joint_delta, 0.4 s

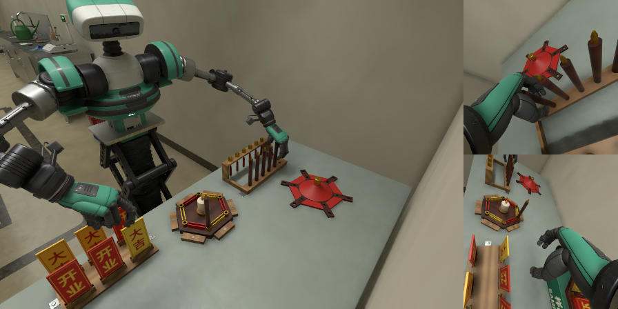R joints 69 61 -55 80 102 -74 -43, 541 -322 240, 0 1 -100, 56 83 1, 52, tips 15 13 124, 24 80 125, 6 81 125, -10 40 66, -22 39 59. L joints 33 64 -38 94 53 -52 25, 536 380 84, 0 0 -100, -100 -1 0, 24, tips 15 -27 124, 24 -67 125, 6 -66 125, -10 -40 66, -22 -39 59. Torso joints 348. Base. Camera 1018 -415 689, -57 61 -55, 73 68 -1

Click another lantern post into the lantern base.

R500500500500500500500501t500499500m500500500r500500499l500500500 L500500500500500500500487t500493500i500506500m500508500r500500500l501500500 B500500500
